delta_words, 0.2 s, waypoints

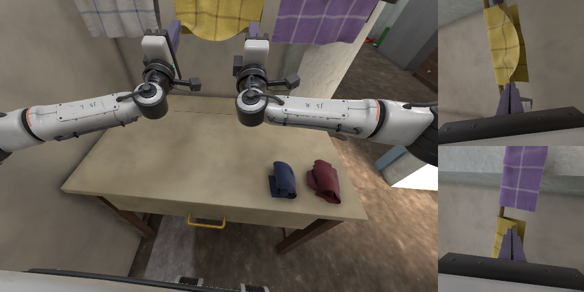R 92 125 527, 10 -30 95, 4 95 30, 2. L -119 125 550, 10 -30 95, 4 95 30, 2. Base. Head 6 49. Camera 1286, 0 75 66, 100 0 0

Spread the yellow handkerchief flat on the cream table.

R left 10 up 30 near 40 tipnear 14 tipleft 2 close 2 L left 10 up 30 near 40 tipnear 14 tipleft 2 close 1 B500500500
